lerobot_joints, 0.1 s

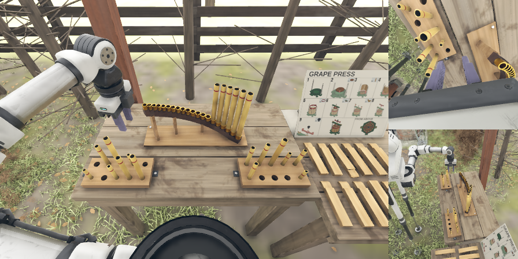R joints -85 101 79 111 76 96 -107, 640 214 219, 1 0 -100, 98 -19 1, 36. Torso joints 601. Base. Head 0 49. Camera 248 0 630, 66 0 -75, 0 -100 0
{"j1.pos": -85.0, "j2.pos": 101.0, "j3.pos": 79.3, "j4.pos": 110.5, "j5.pos": 76.0, "j6.pos": 95.5, "j7.pos": -106.5, "grip.pos": 33, "t1.pos": 601.5, "forward.pos": 0.0, "left.pos": 0.0, "turn_left.pos": 0.0, "pan.pos": -0.1, "tilt.pos": 48.8}

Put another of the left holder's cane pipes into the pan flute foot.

{"j1.pos": -90.8, "j2.pos": 100.0, "j3.pos": 79.3, "j4.pos": 110.4, "j5.pos": 77.0, "j6.pos": 95.8, "j7.pos": -101.3, "grip.pos": 33, "t1.pos": 601.5, "forward.pos": 0.0, "left.pos": 0.0, "turn_left.pos": 0.0, "pan.pos": -0.2, "tilt.pos": 48.8}
